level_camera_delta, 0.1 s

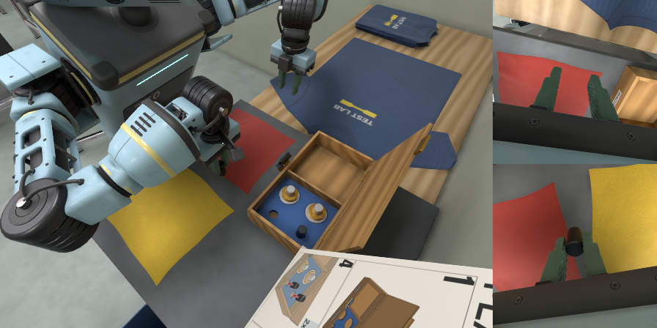R -74 509 359, 1 100 1, -65 2 -76, 21. L 115 468 610, 0 100 0, 76 0 -65, 36. Base. Camera 1464, -1 81 58, 100 2 0

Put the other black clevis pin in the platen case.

R535489475499500500479 L500500500 B500500500
